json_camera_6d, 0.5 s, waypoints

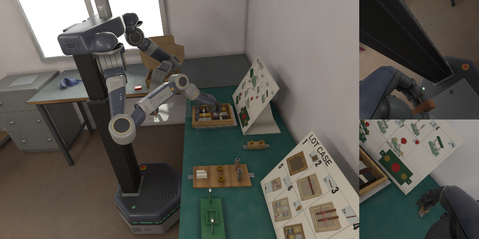R 134 -25 1075, 16 81 57, 96 -25 9, 83, tips 15 -2 125, 24 96 126, 6 96 125, -10 40 66, -21 39 59. L -147 -47 1340, 34 75 57, 94 -31 -15, 9, tips 14 -34 124, 23 -58 125, 6 -59 126, -11 -43 57, -22 -41 52. Base. Camera 782, -12 -82 -56
{"right": {"position": [0.134, -0.025, 1.075], "rotation": [-0.214, -0.536, 0.817, 0.964, -0.252, 0.087], "gripper": 0.083, "thumb": [0.015, -0.002, 0.125], "index": [0.024, 0.096, 0.126], "middle": [0.006, 0.096, 0.125], "ring": [-0.010, 0.040, 0.066], "little": [-0.021, 0.039, 0.059]}, "left": {"position": [-0.147, -0.047, 1.340], "rotation": [-0.066, -0.588, 0.806, 0.938, -0.312, -0.151], "gripper": 0.009, "thumb": [0.014, -0.034, 0.124], "index": [0.023, -0.058, 0.125], "middle": [0.006, -0.059, 0.126], "ring": [-0.011, -0.043, 0.057], "little": [-0.022, -0.041, 0.052]}, "base": [0.000, 0.000, 0.000]}

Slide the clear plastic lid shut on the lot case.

{"right": {"position": [0.134, -0.026, 1.076], "rotation": [-0.213, -0.535, 0.817, 0.964, -0.251, 0.087], "gripper": 0.083, "thumb": [0.015, -0.003, 0.125], "index": [0.024, 0.096, 0.126], "middle": [0.006, 0.096, 0.125], "ring": [-0.010, 0.040, 0.066], "little": [-0.021, 0.039, 0.058]}, "left": {"position": [-0.147, -0.040, 1.344], "rotation": [-0.064, -0.583, 0.810, 0.937, -0.314, -0.152], "gripper": 0.000, "thumb": [0.018, -0.062, 0.112], "index": [0.021, -0.046, 0.121], "middle": [0.005, -0.044, 0.118], "ring": [-0.011, -0.043, 0.056], "little": [-0.021, -0.041, 0.051]}, "base": [0.000, 0.000, 0.000]}
